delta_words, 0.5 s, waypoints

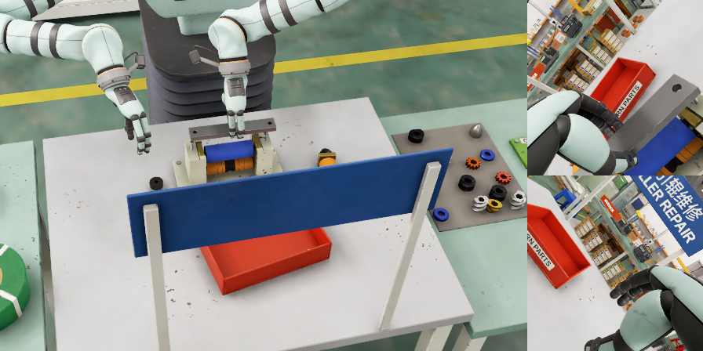R -201 1084 1072, 7 95 -30, 51 -29 -81, 55, tips 13 6 105, 18 73 106, 4 73 105. L -11 1122 1160, 1 100 -2, -22 2 98, 25, tips 13 -20 104, 18 -57 105, 4 -57 105. Base. Camera 1263, 4 74 67, 100 -5 0

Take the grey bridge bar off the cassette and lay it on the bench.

R right 113 down 26 away 70 tipaway 4 cw 11 tipright 8 open 1t500500500i500500500m500500500 L right 125 up 5 away 56 tipnear 1 cw 21 close 15t502476492i499516495m500509497 B500500500
